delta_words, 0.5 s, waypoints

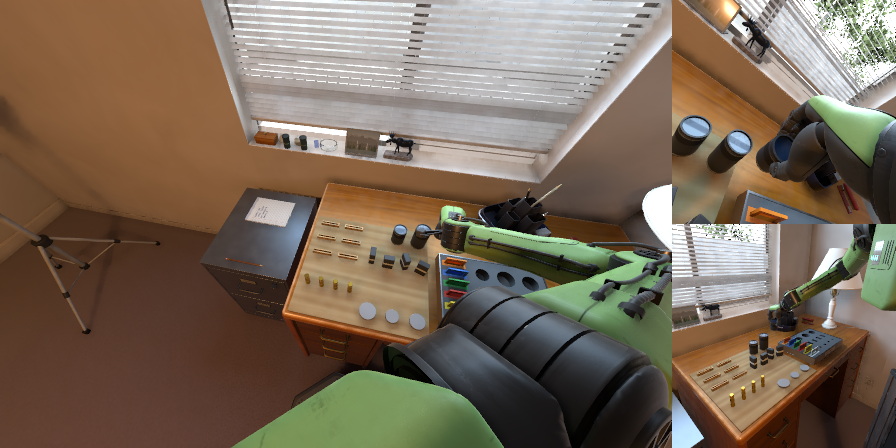R 348 622 468, 22 95 21, 31 -27 91, 37, tips 15 21 124, 24 72 125, 7 73 125, -10 43 56. Base. Head -28 52. Camera 812, 0 79 62, 100 0 0

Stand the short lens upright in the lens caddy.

R right 155 down 74 near 84 tipnear 12 cw 7 tipleft 7 close 15t501518496i499492498m500492498r500500501 B500500500 E501500
